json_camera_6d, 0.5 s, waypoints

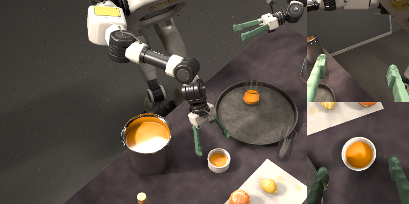R 234 164 1765, 35 84 42, -81 49 -31, 124. L 383 -309 1988, -94 33 6, -9 -42 90, 124. Camera 1585, -7 -62 -78
{"right": {"position": [0.234, 0.164, 1.765], "rotation": [0.467, 0.236, -0.852, -0.814, 0.491, -0.310], "gripper": 0.124}, "left": {"position": [0.383, -0.309, 1.988], "rotation": [-0.322, -0.844, -0.428, -0.091, -0.423, 0.902], "gripper": 0.124}}

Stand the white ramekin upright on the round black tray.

{"right": {"position": [0.239, 0.177, 1.758], "rotation": [0.460, 0.230, -0.858, -0.819, 0.482, -0.310], "gripper": 0.124}, "left": {"position": [0.383, -0.310, 1.987], "rotation": [-0.321, -0.844, -0.429, -0.091, -0.423, 0.902], "gripper": 0.124}}
